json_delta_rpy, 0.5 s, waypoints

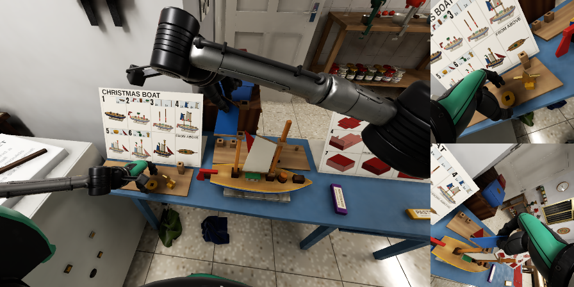R 454 72 378, 14 -35 -93, 99 6 13, 0, tips 14 39 124, 22 51 125, 6 52 125, -10 43 56, -22 42 51. L 389 332 51, 7 -12 -99, -99 -13 -5, 61, tips 15 -9 124, 24 -85 125, 6 -85 125, -10 -40 66, -21 -39 60. Base. Head 12 45. Camera 93 17 633, 67 15 -73, 21 -98 -1

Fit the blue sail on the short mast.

{"right": {"position": {"x": -1.2, "y": 0.9, "z": -10.8}, "thumb": {"thumb_x": 2.3, "thumb_y": 17.4, "thumb_z": -7.0}, "index": {"index_x": -1.3, "index_y": -10.2, "index_z": -4.1}, "middle": {"middle_x": -0.9, "middle_y": -7.9, "middle_z": -4.1}, "ring": {"ring_x": -0.2, "ring_y": -0.2, "ring_z": 0.1}, "little": {"little_x": 0.7, "little_y": -0.9, "little_z": 0.8}}, "left": {"position": {"x": 0.2, "y": 0.0, "z": 0.4}, "grip": 0.64, "thumb": {"thumb_x": 0.0, "thumb_y": 0.2, "thumb_z": 0.0}, "index": {"index_x": -0.1, "index_y": 0.7, "index_z": -0.1}, "middle": {"middle_x": -0.2, "middle_y": -0.3, "middle_z": 0.0}, "little": {"little_x": 0.3, "little_y": -0.1, "little_z": -0.1}}, "base": {"forward": 0.1, "left": 0.2, "turn_left": 0.0}}
